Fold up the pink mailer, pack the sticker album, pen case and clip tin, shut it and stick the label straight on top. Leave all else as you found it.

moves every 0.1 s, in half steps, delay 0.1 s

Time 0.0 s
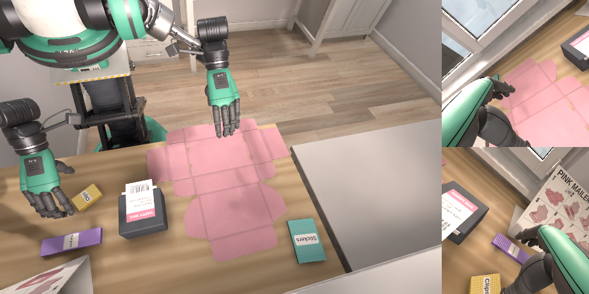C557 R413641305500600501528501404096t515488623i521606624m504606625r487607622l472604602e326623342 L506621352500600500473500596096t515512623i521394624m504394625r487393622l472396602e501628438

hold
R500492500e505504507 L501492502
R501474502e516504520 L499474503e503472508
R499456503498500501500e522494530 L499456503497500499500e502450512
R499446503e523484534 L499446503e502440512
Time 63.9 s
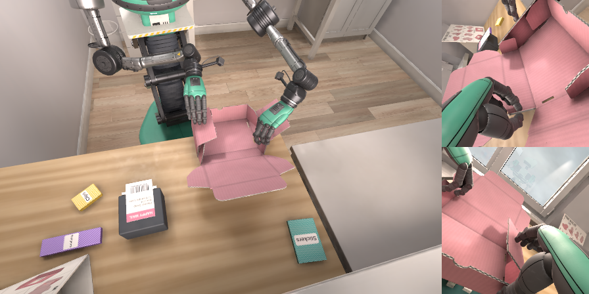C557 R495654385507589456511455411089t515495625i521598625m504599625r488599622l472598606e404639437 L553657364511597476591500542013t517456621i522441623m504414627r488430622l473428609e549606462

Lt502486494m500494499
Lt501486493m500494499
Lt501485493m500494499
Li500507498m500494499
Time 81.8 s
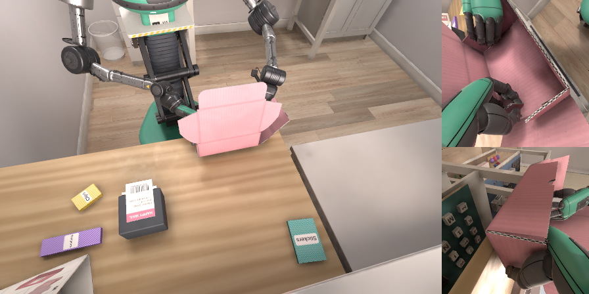C557 R491667364512556418599503517005t515534624i522553625m505555624r488556620l473556609e383633426 L543667377533593485588475541016t516447618i524429625m502401623r488430622l475428609e553611472

R499552496495500493500 Li500504500m501499501
R498552494502500495500
R498552494507500495500
R497550492506500498500 Li500504499
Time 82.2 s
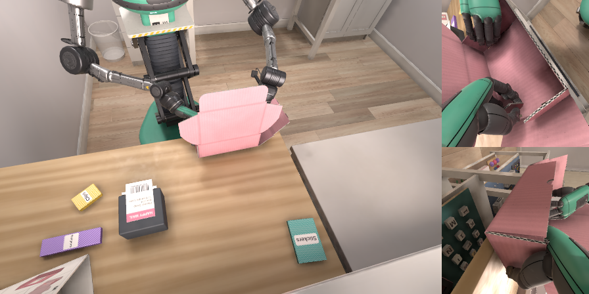C557 R492669364513564424599500517005t514534624i521553624m505555624r488556620l473556609e383632423 L543668377533593487588474541016t516446618i524428626m503401623r488430622l473428609e552611471

R497546492504500500500 Lt503488493
R495542493503500501500 Li500504500
R494540496497500499500 Lt503488493
Li500505500
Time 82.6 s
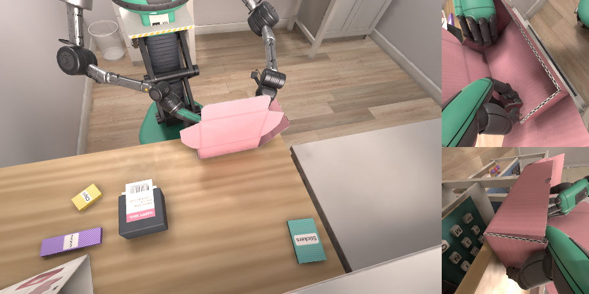C557 R492670364512570430599499517005t513534624i521552624m505555624r488556620l473556609e384630420 L543669377534593488587473541016t515445618i525427626m503400624r488430622l473428609e552611471

Lt503488493m500501501
hold
R495538498t502513496i499495498
R495532498t501504499i500498500m500499500
R497524497494500502500t500499500i500501500m500501500r500501500l500501500
R496518495496500501500t500499500m500502500r500502500l500502500
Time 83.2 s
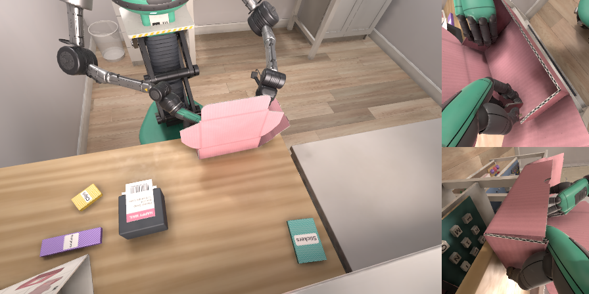C557 R492670364512571430599500516006t513532624i521552624m505555624r488556620l473556609e384630420 L543669377534593489587473541016t515445618i525427626m503400624r488430622l473428609e552611471

R496514495t500498500i500503500m500502500r500503500l500503500
R497510497m500502500r500501500
R497508497
R499506496497500499500t501500500
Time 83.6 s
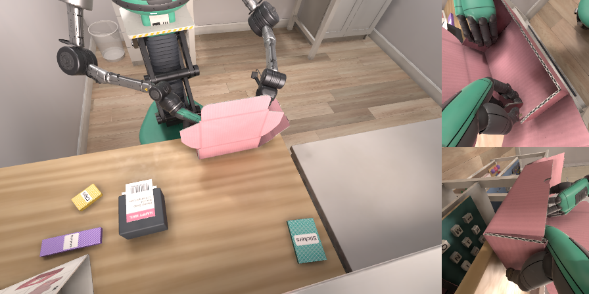C557 R492669364511571430599500516011t513531624i521556625m505558624r488558620l473559609e384630421 L543669377534594489588474540016t516445618i525427626m504400624r488430622l473428609e552611471

R499506496
hold
Ri501499499
R499506496498498501500i501498499
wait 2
R499504496 L499514503507498489500
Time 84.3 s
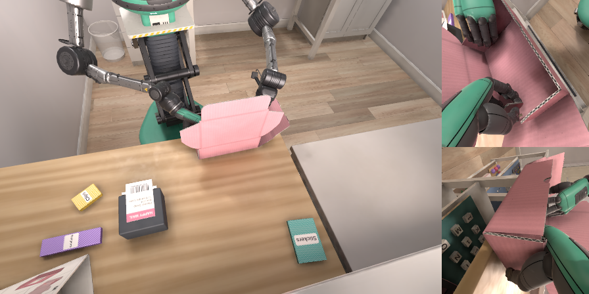C557 R492669364511571430599500516011t514531624i522556624m505558624r488558620l473559609e384630420 L543669377534594489588474540016t516445618i525427626m504400624r488430622l473428609e552611471

R499502496500500500500 L496510501508496482500
R499500496 L496508501511494479500
Ri499497500 L498506501511494479500
R499502498
